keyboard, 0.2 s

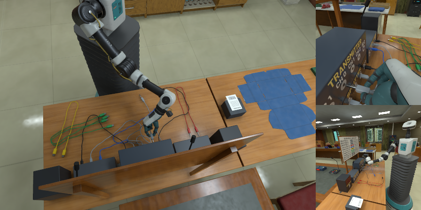R 53 1067 349, 13 81 -57, -98 0 -22, 2, tips 15 35 124, 16 59 125, 7 45 62, -10 43 55, -22 42 51. Base. Camera 1231, 7 89 45, 100 -8 0

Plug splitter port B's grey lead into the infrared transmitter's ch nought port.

> d2 s5 x2
